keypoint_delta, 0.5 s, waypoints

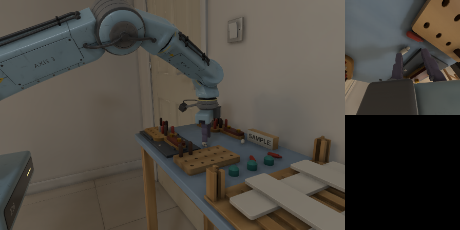R 107 234 697, 0 100 0, -35 0 -94, 37. Base. Camera 278, -1 23 97, 100 4 0

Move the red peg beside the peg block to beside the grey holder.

R521501481526499481474499520 B500500500
